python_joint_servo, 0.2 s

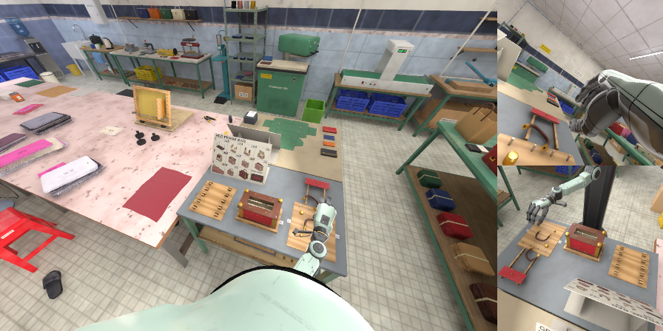R joints 22 -3 92 85 -17 -82, 665 -138 172, 77 -5 -63, 63 -10 77, 42, tips 19 25 149, 30 87 150, 8 87 150, -14 49 80. Torso joints 767. Base. Head 23 46. Camera 104 31 940, 64 27 -72, 39 -92 0
arm.servo_j([0.388, -0.055, 1.611, 1.476, -0.292, -1.439])
arm.gripper.move(0.042)
arm.move_thumb(0.019, 0.025, 0.149)
arm.move_index(0.030, 0.087, 0.150)
arm.move_middle(0.008, 0.087, 0.150)
arm.move_ring(-0.014, 0.049, 0.080)
torso.move(0.767)
base.move(0.000, 0.000, 0.000)
head.move(0.401, 0.798)

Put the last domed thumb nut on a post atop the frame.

arm.servo_j([0.370, -0.060, 1.623, 1.366, -0.257, -1.334])
arm.move_index(0.030, 0.086, 0.150)
arm.move_middle(0.008, 0.086, 0.150)
